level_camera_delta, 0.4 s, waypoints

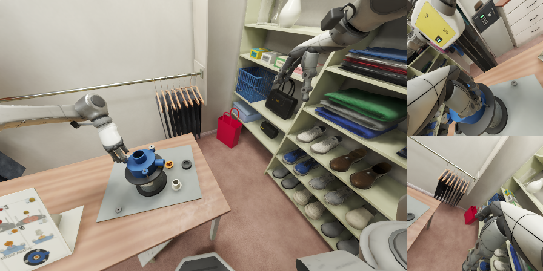R 261 172 399, 0 100 0, -13 0 99, 104, tips 9 -10 133, 25 112 135, 7 113 135, -11 113 131. L -354 469 366, 10 100 1, -61 5 79, 11, tips 16 -37 133, 26 -61 133, 5 -68 134, -11 -44 66. Base. Camera 699, 0 68 73, 100 0 0

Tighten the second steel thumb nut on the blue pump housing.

R501500499500500500500 L502499500508601502489t500484494i498502499m502508497r500499496
